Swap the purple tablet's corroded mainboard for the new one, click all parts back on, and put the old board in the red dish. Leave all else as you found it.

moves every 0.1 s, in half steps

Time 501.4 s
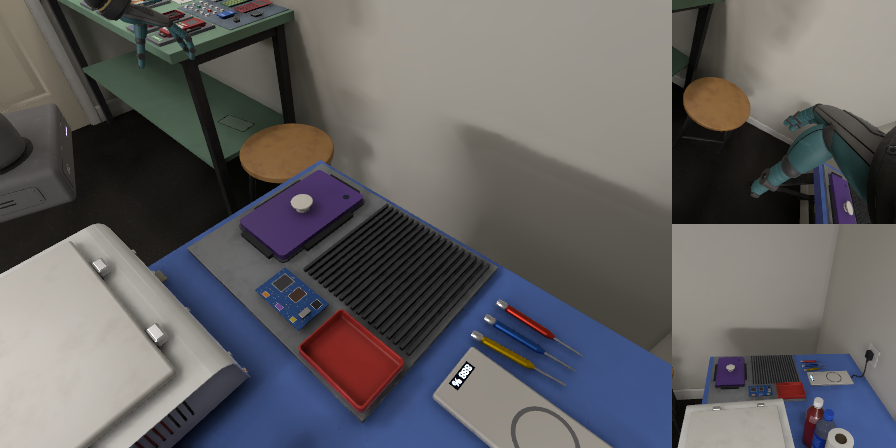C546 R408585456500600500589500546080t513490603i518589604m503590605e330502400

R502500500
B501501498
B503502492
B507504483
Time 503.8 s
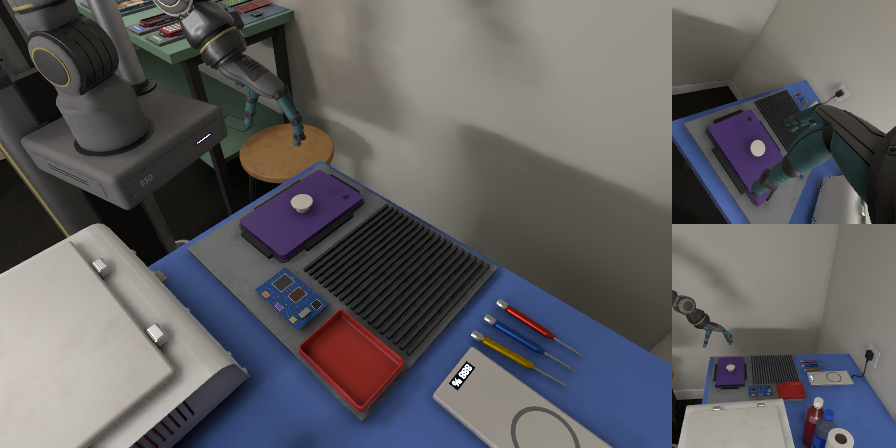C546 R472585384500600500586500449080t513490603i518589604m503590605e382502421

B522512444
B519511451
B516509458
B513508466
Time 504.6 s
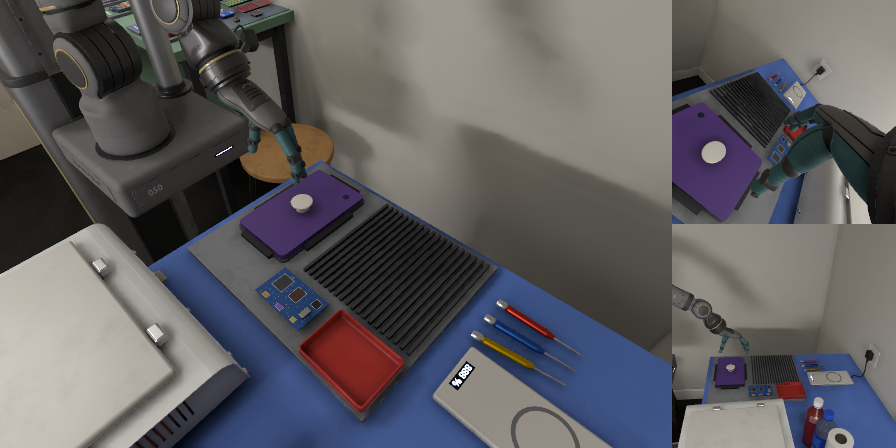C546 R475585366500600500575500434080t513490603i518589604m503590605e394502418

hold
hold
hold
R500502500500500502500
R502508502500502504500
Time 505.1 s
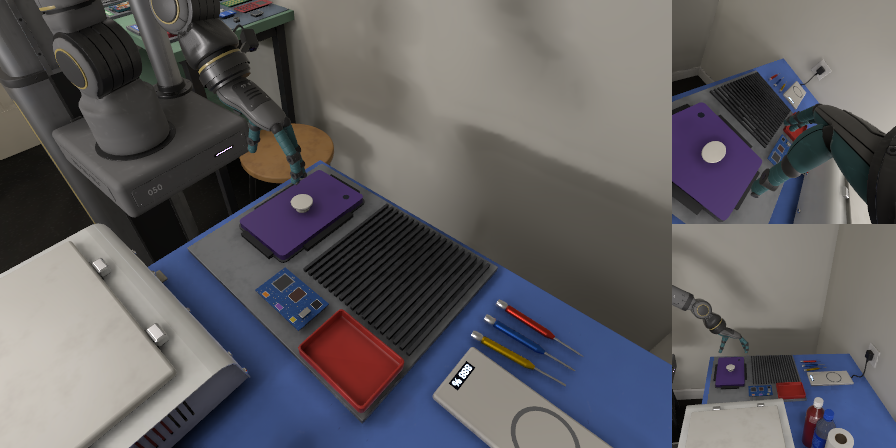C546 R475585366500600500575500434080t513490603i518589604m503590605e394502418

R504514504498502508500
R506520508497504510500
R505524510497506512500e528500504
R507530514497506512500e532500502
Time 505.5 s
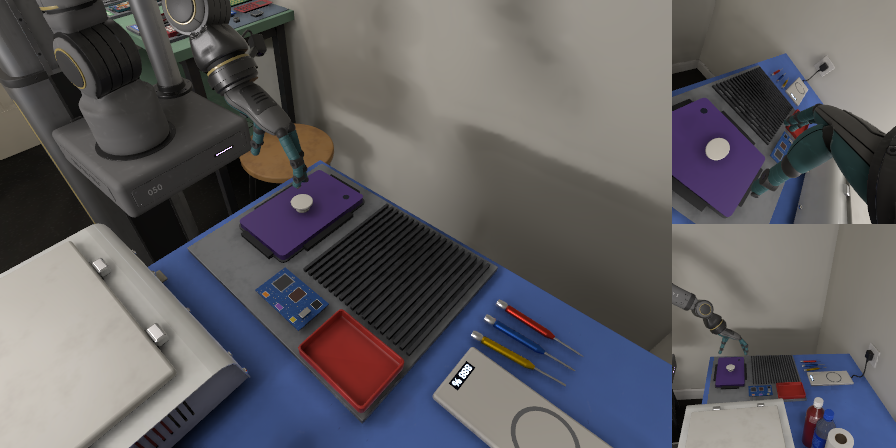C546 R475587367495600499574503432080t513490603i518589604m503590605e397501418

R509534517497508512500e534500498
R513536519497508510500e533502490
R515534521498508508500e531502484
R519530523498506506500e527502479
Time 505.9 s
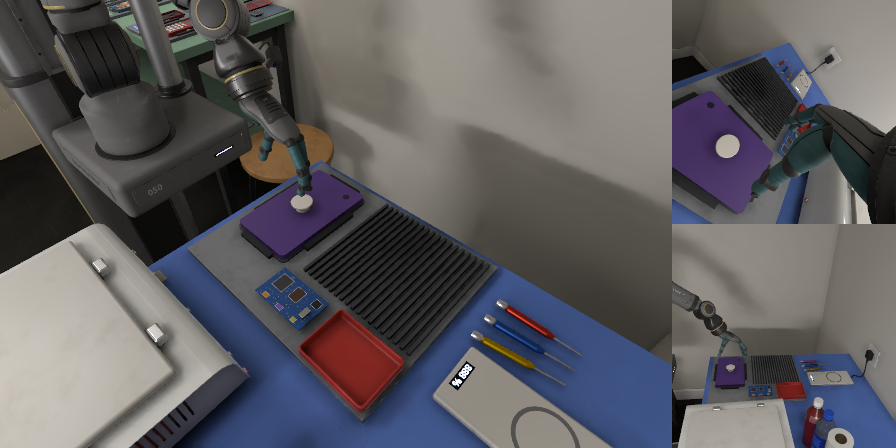C546 R477593370488599497570506429080t513490603i518589604m503590605e403502417

R525524525498506502500
R527518526500506496500
R531508526500506492500
R531502524501506490500e505502476
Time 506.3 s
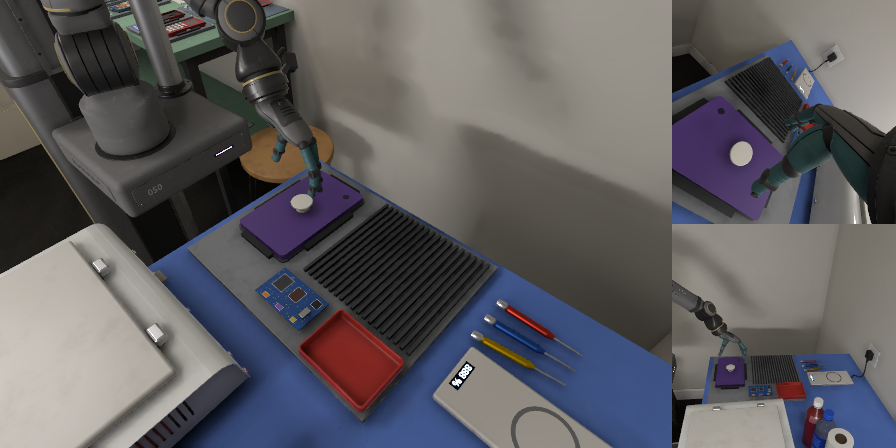C546 R481597374489599497567505426080t513490603i518589604m503590605e406502413

R531496522501504488500e501502476
R527490518501504486500e495502478
R523488515501502488500e495502484
R515490511501502490500e495500490
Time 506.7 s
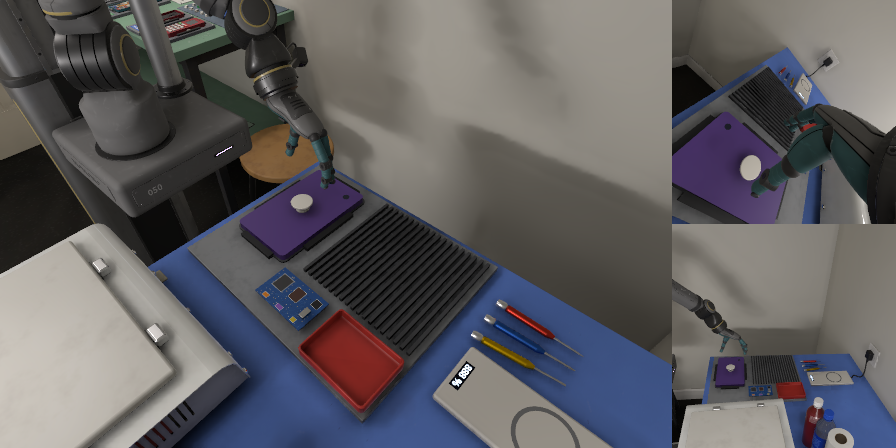C546 R485596378495600497566501425080t513490603i518589604m503590605e406502410

R510494505e498500494
hold
hold
hold
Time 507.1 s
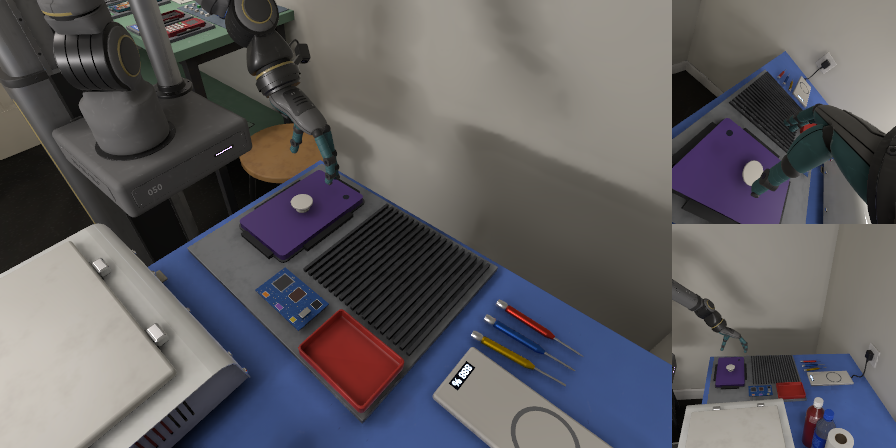C546 R487595378498600497565500424080t513490603i518589604m503590605e406502409

hold
hold
hold
R500500496
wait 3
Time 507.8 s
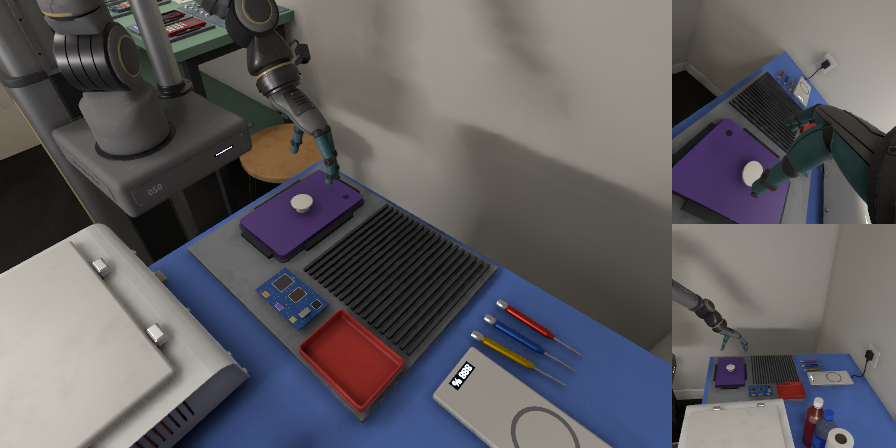C546 R487595378498600497566500424080t513490603i518589604m503590605e406502408

hold
R498500498
R494506500502498502500
R490514501502498506500e497504476
R484524505503496512500e497508452
R478532507505494514500e494514428
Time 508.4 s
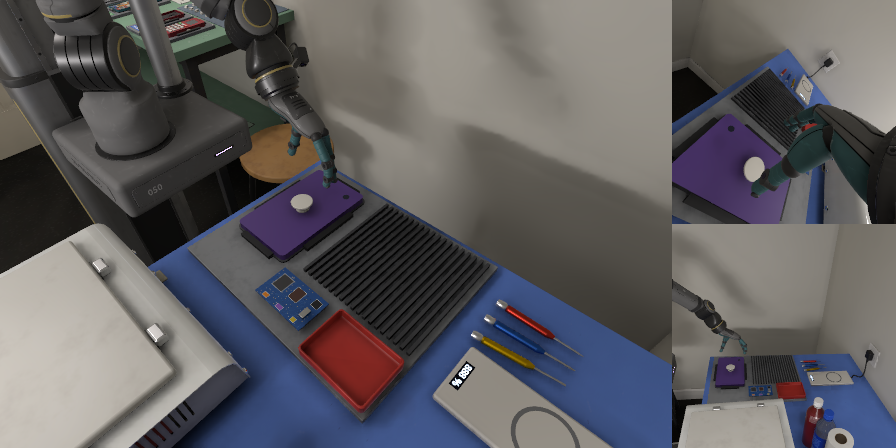C546 R485597379495600498566502425080t513490603i518589604m503590605e406503405

R473538509507490516500e491522411
R471540510507488516500e488534397
R475536513505486514500e484546387
R481530513503486510500e481560381
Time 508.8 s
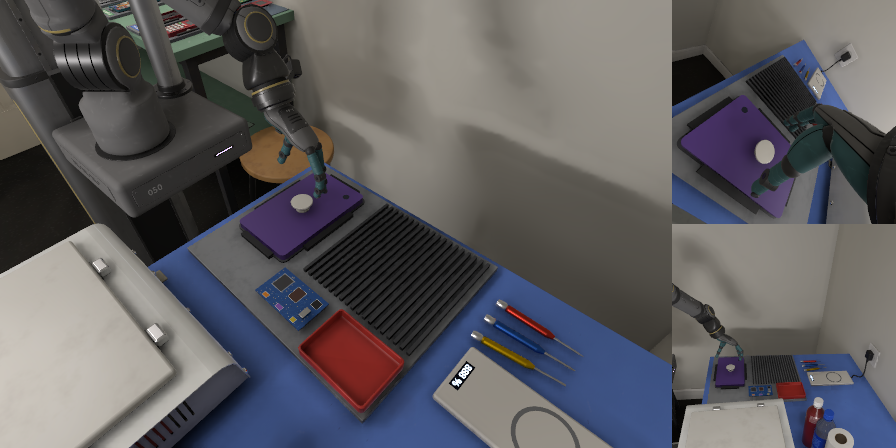C546 R481603381485599501570511430080t513490603i518589604m503590605e404508390

R487520511504486504500e479572381
R496512508502488498500e474584386
R502502504500492492500e474592396
R508494500499496486500e473596408
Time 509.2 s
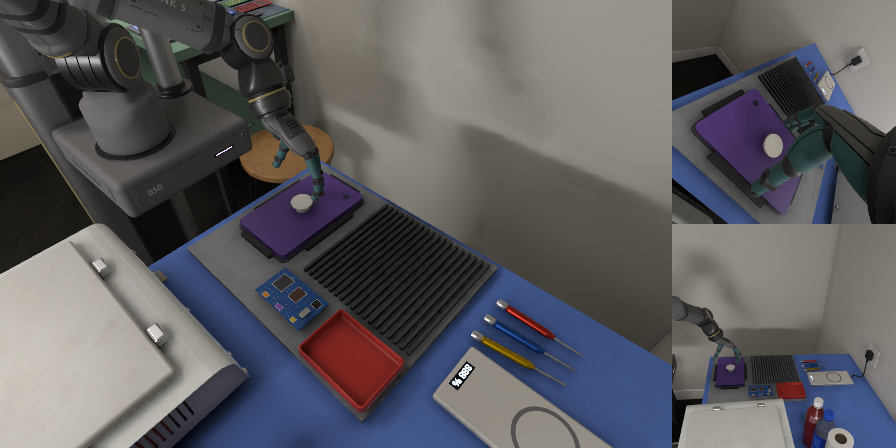C546 R479606382485599501575512435080t513490603i518589604m503590605e400520371

R510486495499498482500e474596422
R513482491499502482500e475590437
R511480489499504482500e479580453
R509482490499506484500e484564467
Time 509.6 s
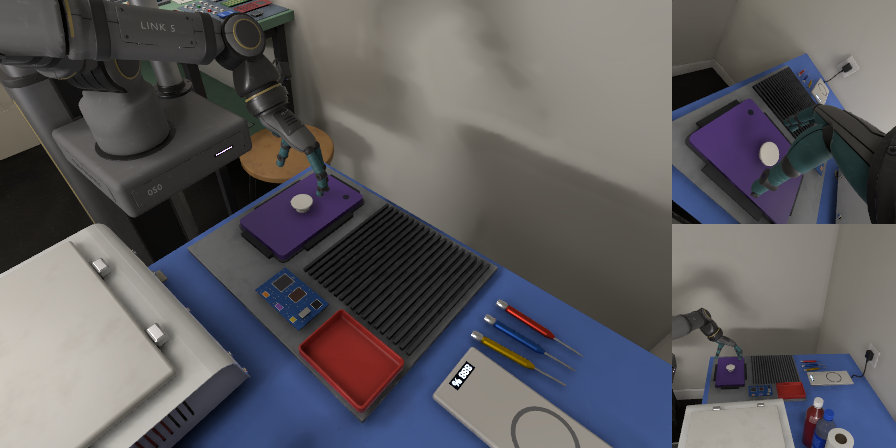C546 R481603381495600501576504435080t513490603i518589604m503590605e396535359

R507486490499504488500e491546479
Re495526488
hold
hold
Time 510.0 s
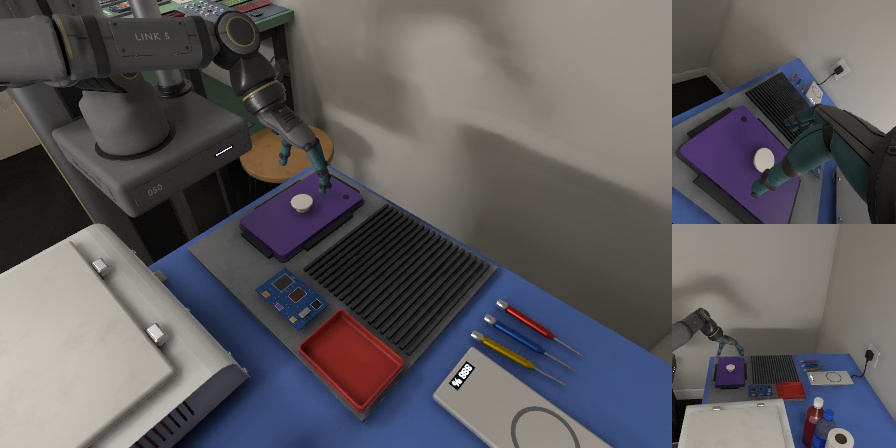C546 R482602380500600500575500434080t513490603i518589604m503590605e394541356

hold
R496516496500504500500t500502501i500498501m500497500
R492530492500506500500t500508501i500492501m500492500
R491544487500506500500t500511501i500489501m500488500
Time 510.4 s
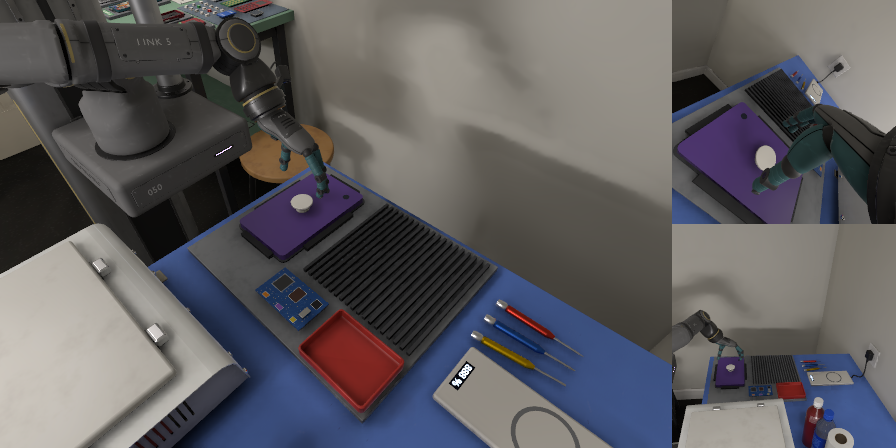C546 R482605379500600500573500432077t513494604i518584606m503585605e394541356

R493550488500506500500t500512500i500488500m500488500
R495548490500506500500t500512500i500489500m500488500
R496542492t500514501i500492501m500495500
R496534496t500503500i500499500m500499500
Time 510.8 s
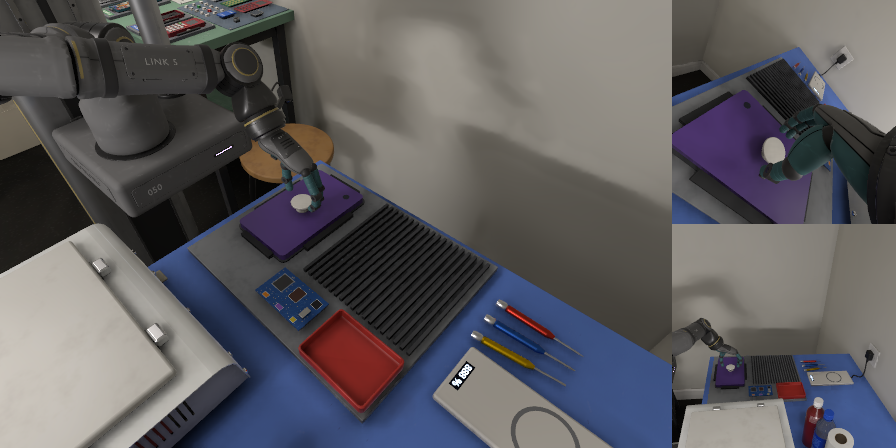C546 R481612378500600500571500430051t513509605i518571606m503573605e395543355

R498528498t500505500i500498500m500498500
R500520500t501522496i500486498m500491499e504514494
Rt500499500i500500499m500498500
Ri500502500m500499500
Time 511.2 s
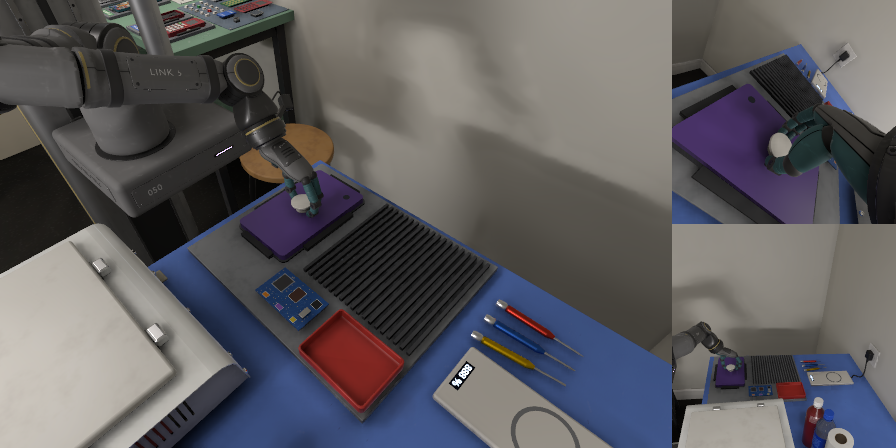C546 R481616378500600500571500430038t513517604i518566605m503569605e396545355

R500500498t500496500i500498500m500498500
Rt500499500i500495500m500495500
Rt500499500i500495500
Rt500498500i500495500m500495500
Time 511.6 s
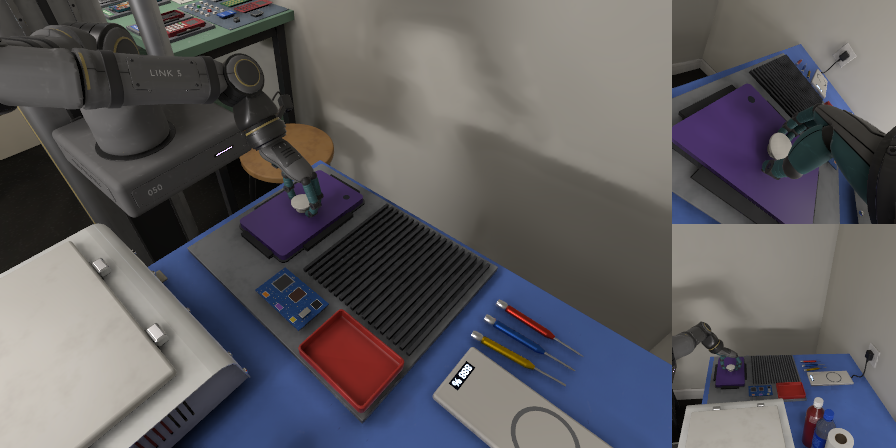C546 R481616378500600500571500430040t513512605i518564605m504565605e396545355

Ri500495500m500495500
Ri500495500m500495500
Ri500501500m500495500
Ri500501500m500495500
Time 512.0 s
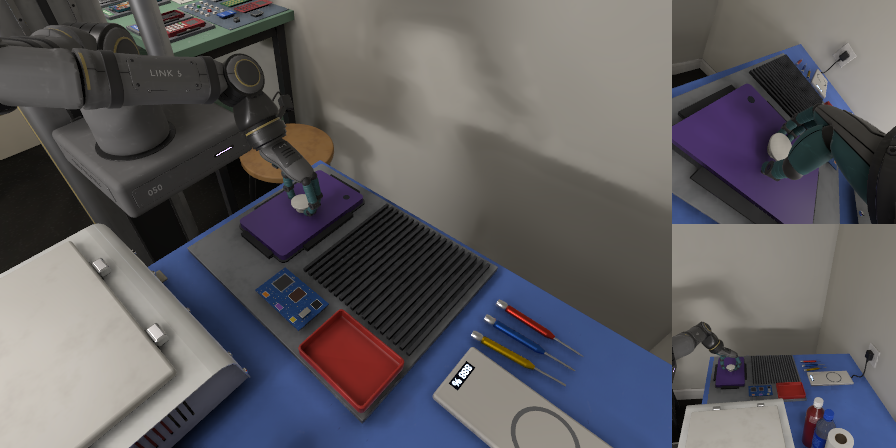C546 R481616378500600500571500430037t513511604i518562605m504560605e396545355

Rt500501500i500499500m499500500
Rt501515498i500489498m500496499
Rt503534490i499477493m500490496
Rt505548477i499467485m501483493
Rt506545473i499467482m501484492
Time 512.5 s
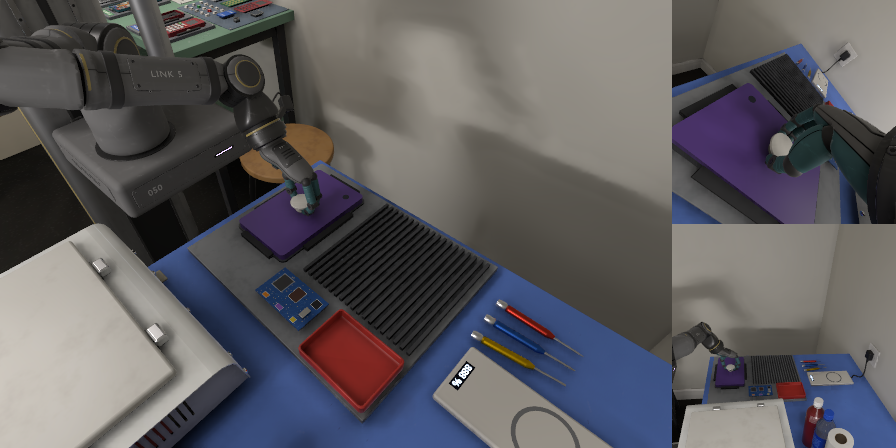C546 R481616378500600500571500430021t513522603i518556604m503555604e396545355

Rt506545472i499466482m501483493
Ri499466482
hold
Rm501483493
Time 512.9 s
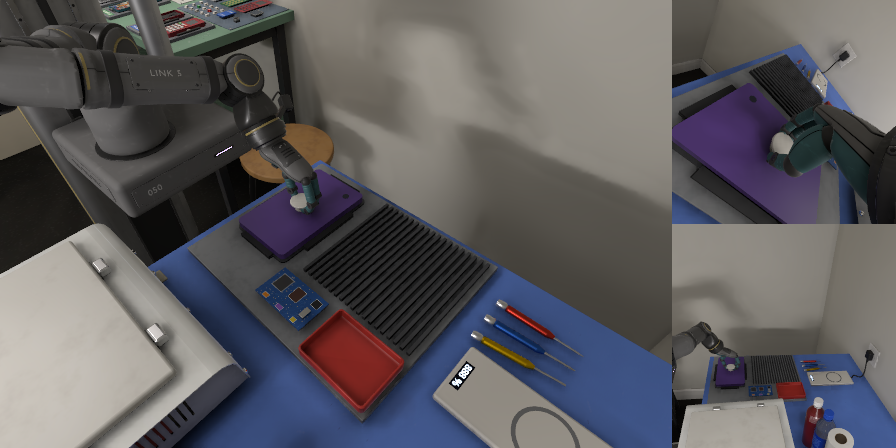C546 R481616378500600500571500430019t513523603i518555604m503554603e396545355

hold
hold
R500492500
R500482500
R500472498
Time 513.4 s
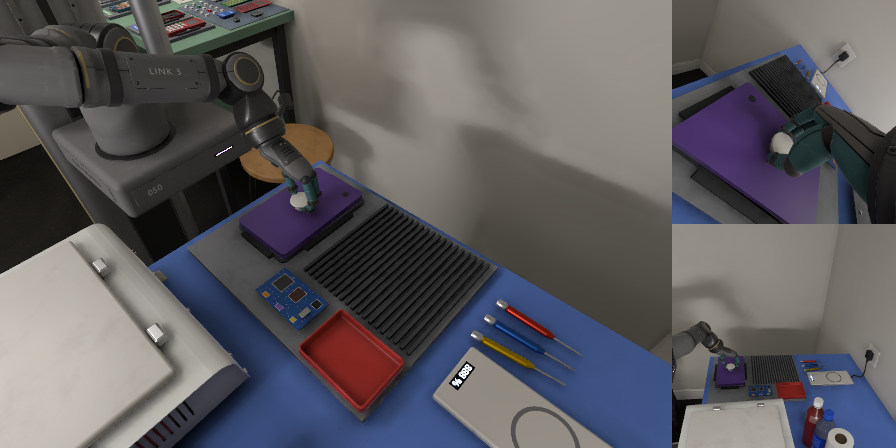C546 R481615378500600500571500430019t513523603i519555604m505554604e396545355

R500466498t505539477i498470486m499485494
R500462498t505538479i498471487
R500462500t506542474i498468484m499483493
R500472500t507545471i498467482
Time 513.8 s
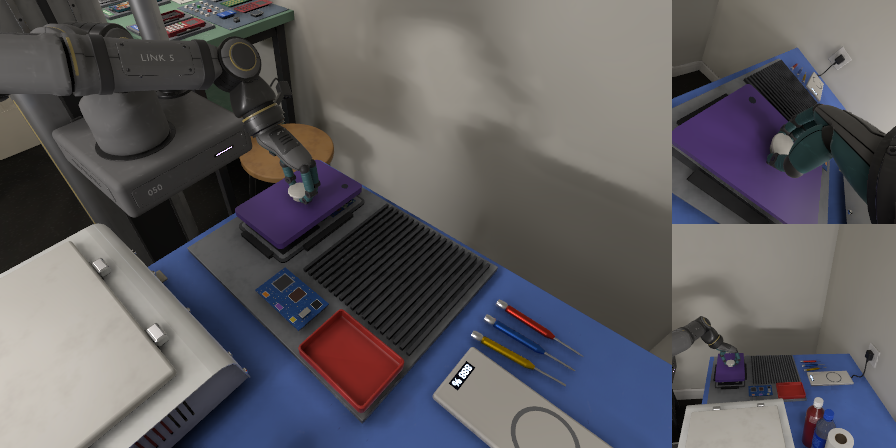C546 R481609378500600500571500430019t513522603i518554604m503553603e394543356

hold
Rm502485494
hold
hold
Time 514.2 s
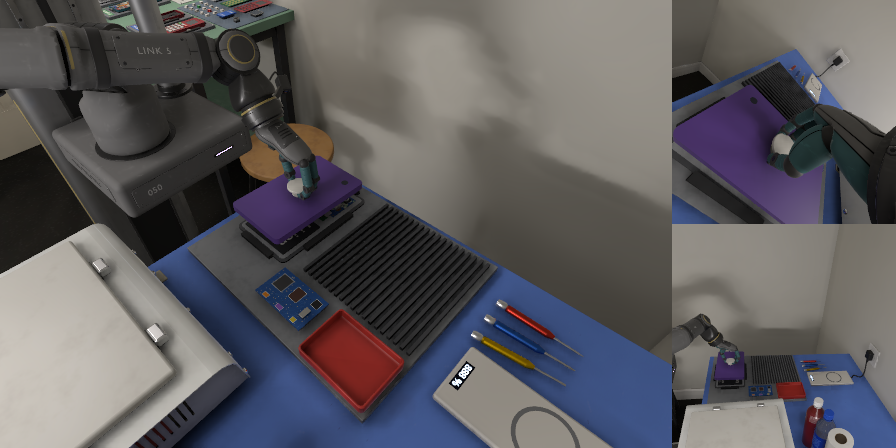C546 R481607378500600500571500430018t512522603i518554604m501553603e394542356

R517500485
R534502470
R561506447e533516492
R580508430e545522490
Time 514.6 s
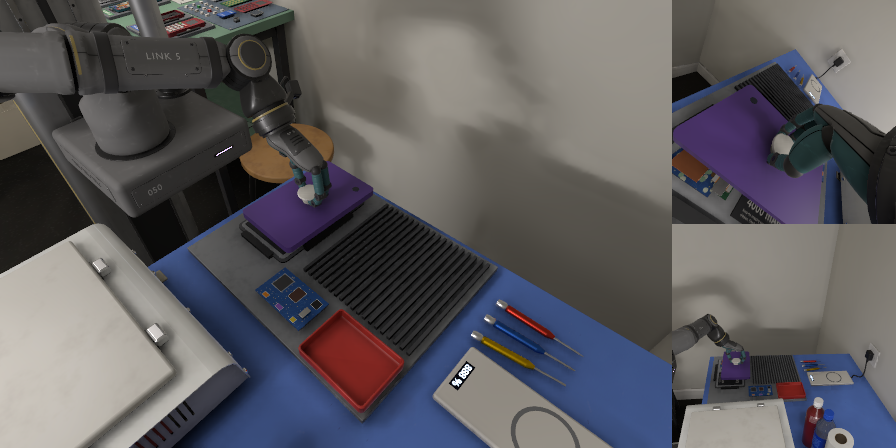C546 R487608372500600500571500430018t512522603i518554604m501553603e396543356

R593508419e556524493
R597508413500498500500e560526495
R599508413e564530498
R601508411e570532502
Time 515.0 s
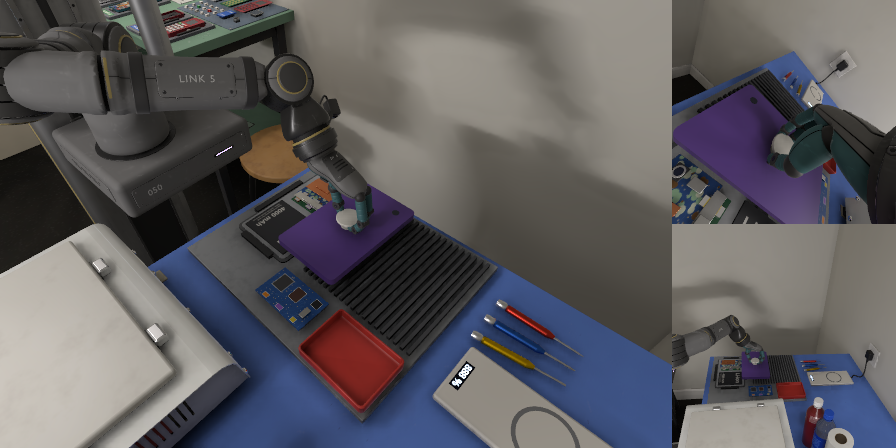C546 R503609359499600501572501430018t512522603i518554604m501553603e406547355

R601508411500500498500e574534506
R601508411e577536512
R597508415e577540516
R590510421
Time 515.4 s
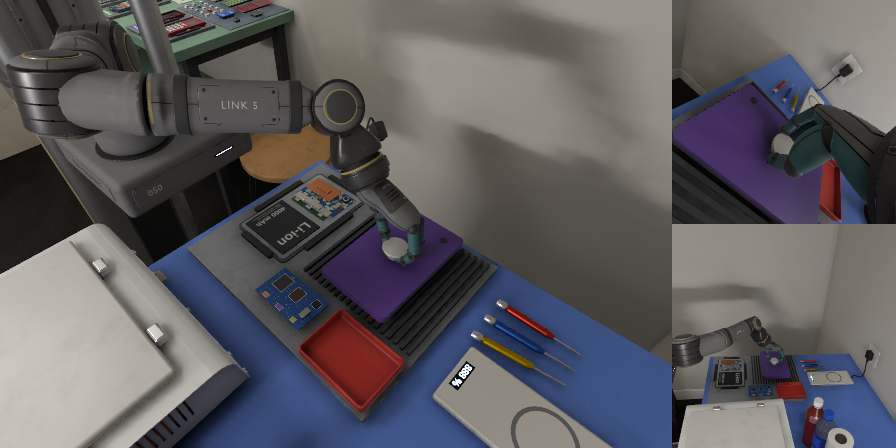C546 R519611344499600501572501430018t512522603i518554604m501553603e419553356

R574512434498498498500
R557516449
R536520468
R519524483t505537481i499474488m502488496
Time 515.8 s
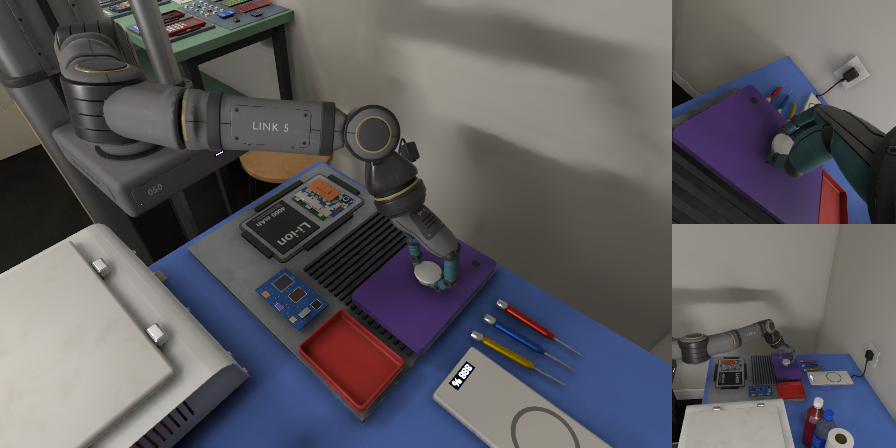C546 R529614337500600501572501431018t512522603i518554604m501553603e429558360

Rt501514496i499490497m501496499
Rt500499500i500500501m500501500
Rt500499500i501501500
Rt500500499i500503501m500502500
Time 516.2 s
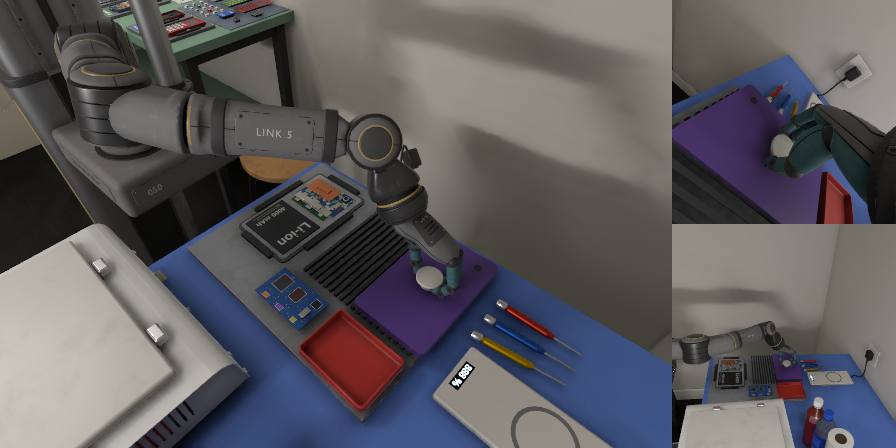C546 R529615336500600501572500431023t512518604i518554604m501554604e430559360

Rt500500499i500503500m500502499
Rt500496500i500507501m500506500
Rt500490501i500516501m500514501
Rt501487501i499522500m500520501
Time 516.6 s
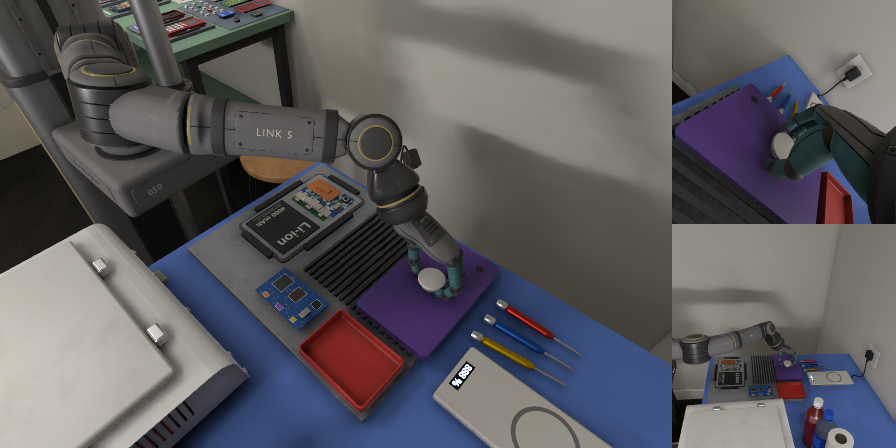C546 R529615336500600500572500431038t512513604i518563605m501564604e430559360

Rt500491501i499521500m501519501
Rt500496500i499513499m503507500
Ri500499500m502500500
Ri500493500m502496500
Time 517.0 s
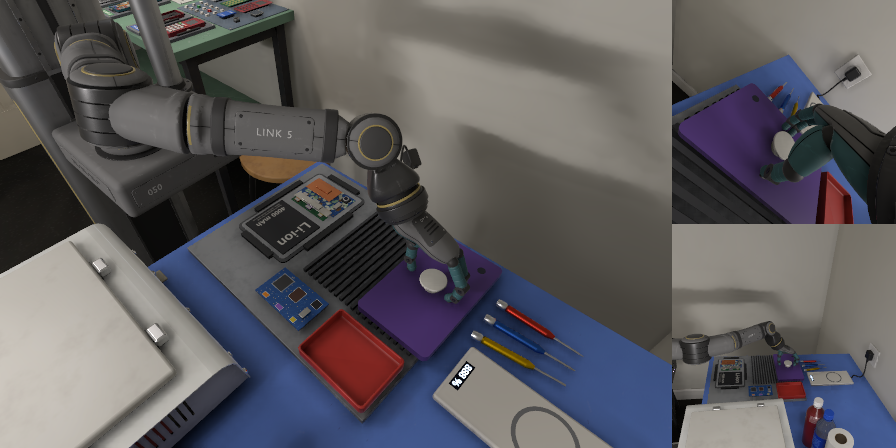C546 R529615336500600500572500431057t512507604i517577605m503575605e430559360

Ri500493501
Rm500497501
hold
Rm500498501
Rm500498500
hold
Rm500497500
R498496500
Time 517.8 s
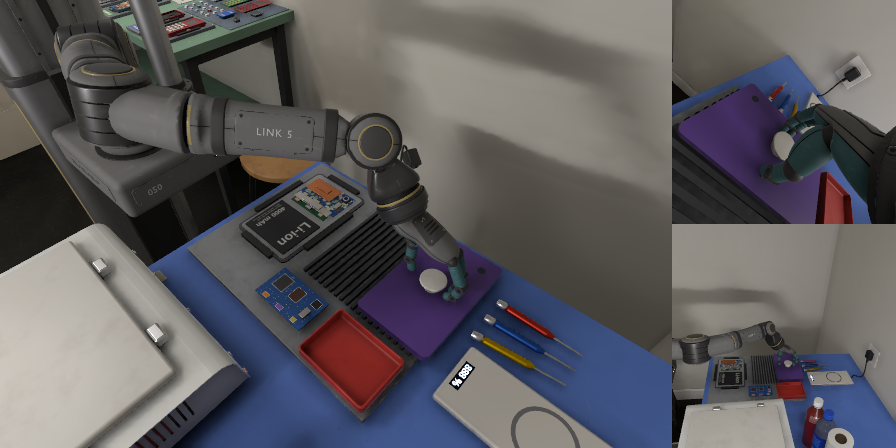C546 R529615336500600500572500431053t512507604i517572605m504572605e430559360

R498494500
R498494500
R498492500m500501500
Rm500502500
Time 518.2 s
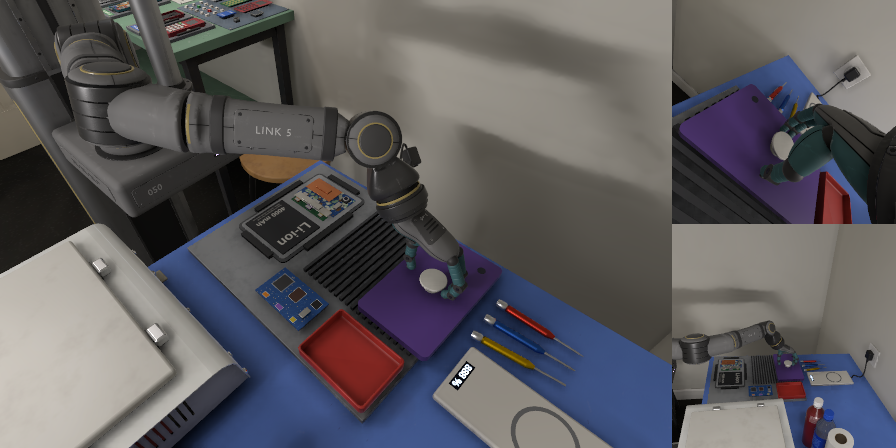C546 R529615336500600500572500431052t512507604i517572605m504570606e430559360

R500488500
R500482498
R500472498
R498460500
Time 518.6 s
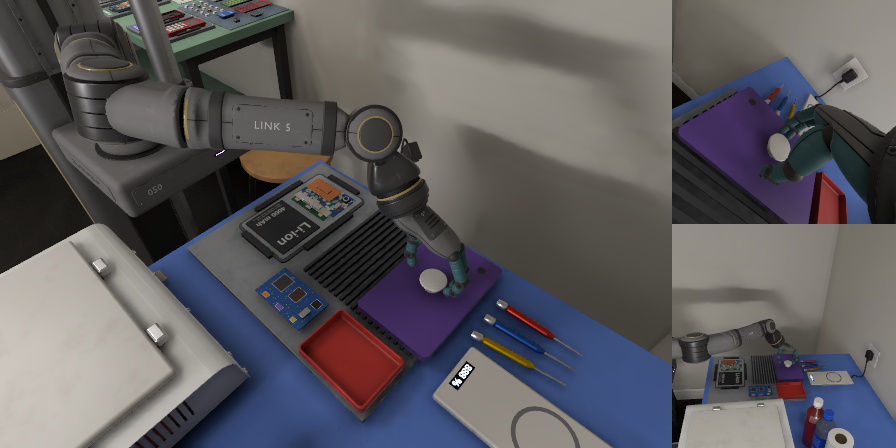C546 R529612336500600500572500431052t512507604i517572605m504572605e430558360

R498456500
R498462500e500492500
R500472500
hold
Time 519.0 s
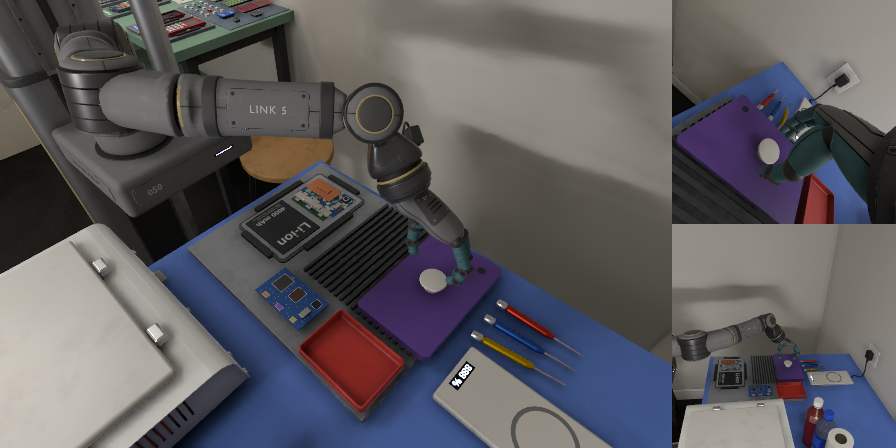C546 R529606336500600500572500431052t512507604i517572605m504572605e430556360

hold
hold
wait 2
Rt500498501i500502500m500496499
Rt500493501i498508500m500484491
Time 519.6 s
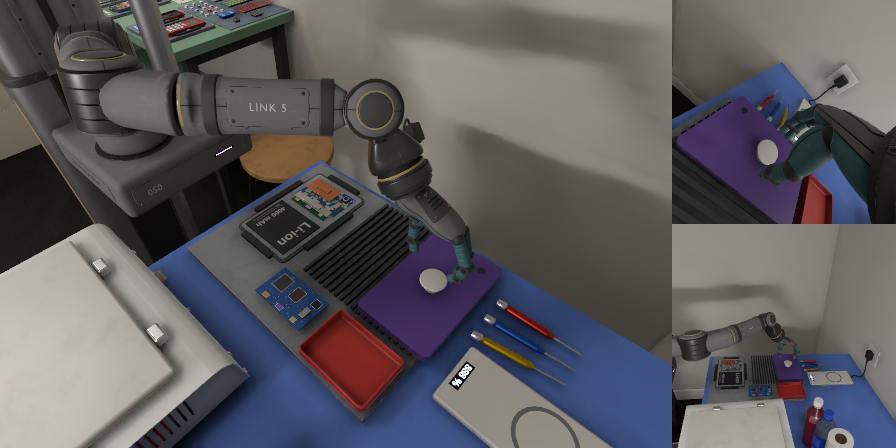C546 R529605336500600500572500431053t512506604i517572605m504571605e430556360

Rt501487500i497514499m501468474
Rt501485499i496514499m501470462
Ri497510498m502481466
hold
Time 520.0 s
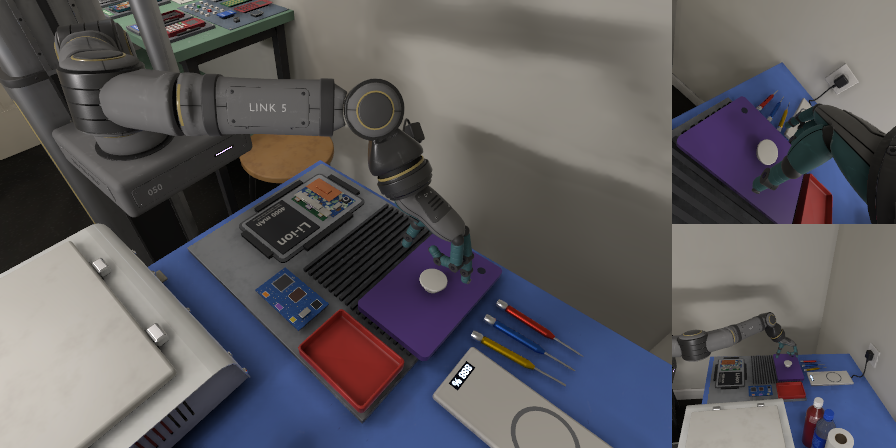C546 R529605336500600500572500431059t513491604i514588604m505538570e430556360

hold
Rm500500498
Rt500504501i500496501
R490500507500492502500t500509500i500489498
R477504521500478500500t500512495i500483490
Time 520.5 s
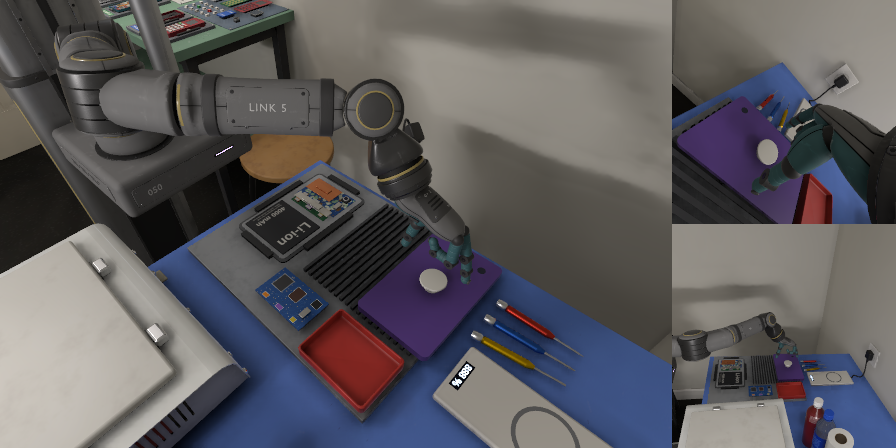C546 R529605336500600500573500432054t513493604i513584605m505536563e429556360

R458508540500458500500t500513489i500485487
R443514559502438500500t500512487i500490489
R432518570502426500500t500511490i501490495e406512465
R426518576502420500500t500511495i501490499e406524469
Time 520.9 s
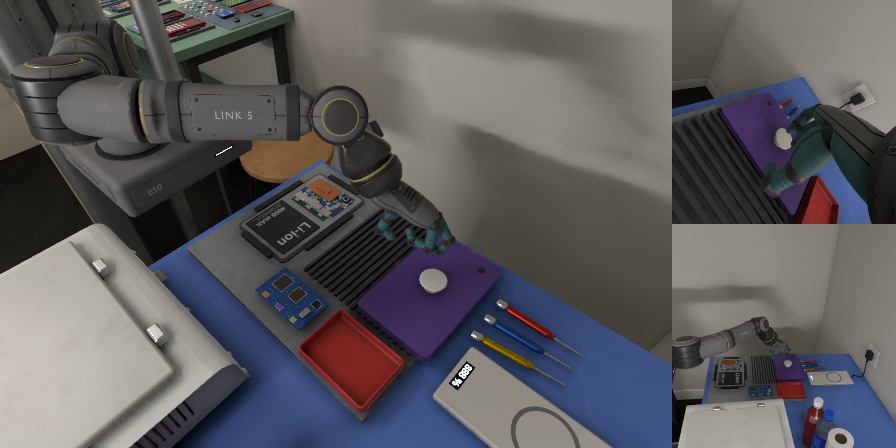C546 R521607344500600500590501456030t513509593i513567592m505536563e418555355

R424518578500418500500t500510498i501488500e411532475
R424518578500416500500t501511499i500495500e421538482
R424518578502416500500i500497500e431546486
R425518580502416500500t501506498i502492496m500500498e438552491
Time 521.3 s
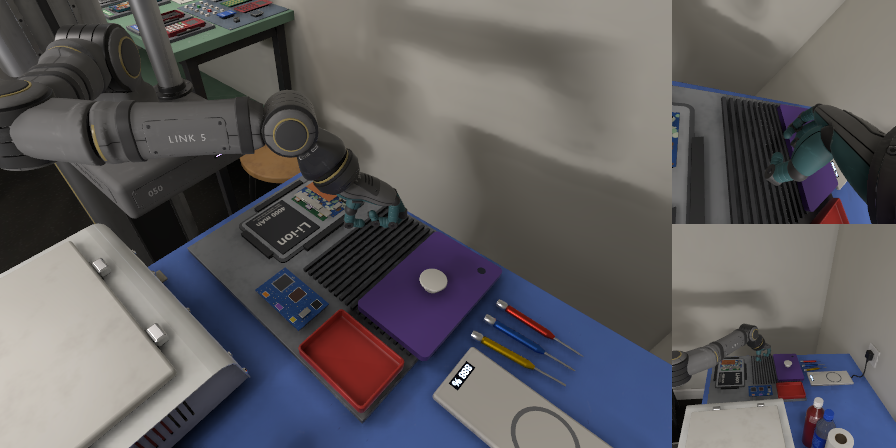C546 R508611357499600500600501501013t514521590i514558592m505536563e404561351

R425518580502416500500t500495500i501498500m500500499
R423520580502416500500t500499500i500499500m500500501
R426518576502418500500t500501500i499500501m500500501
R430516572502422500500t501512496i502489495m500500499e476544503
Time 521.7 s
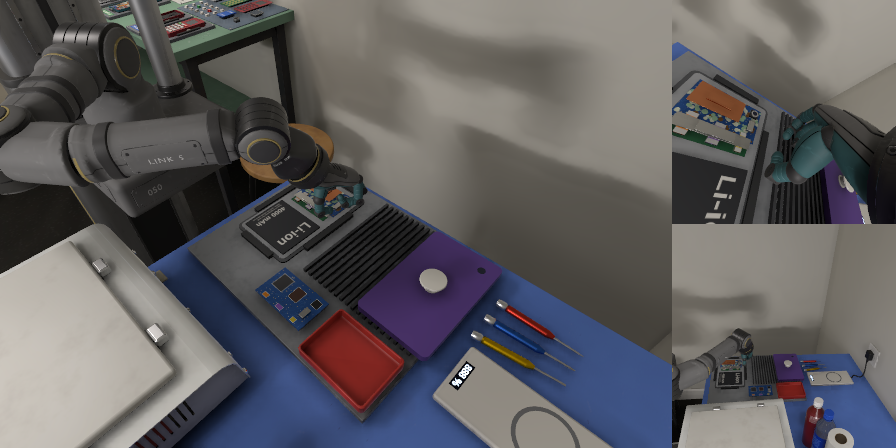C546 R496614370500600500589501546012t514521590i515555591m505536563e396568351

R445518557502438500500t500501500i500501500m500501500
R462520540502456500500t500500501m500500501
R479518523502474500500t500496502m500500501
hold
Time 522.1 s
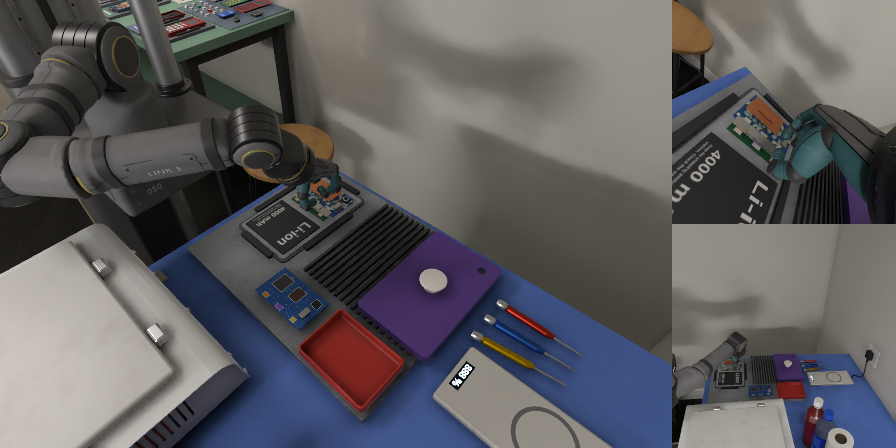C546 R488617378500600500572500570009t514524590i515555591m505537563e394573351

hold
hold
hold
R500510498
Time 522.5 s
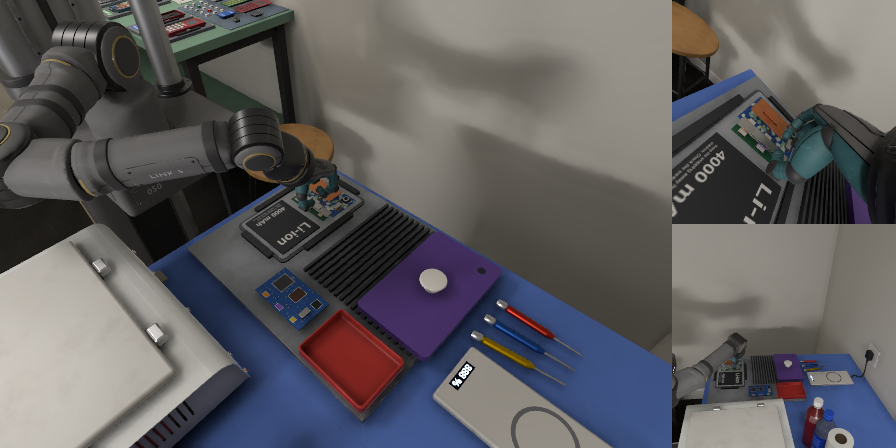C546 R488618379500600501570500571010t515523590i515555591m505537563e394574351

R498518498498500502500
R498524498
R500522498
R500514498500500500500
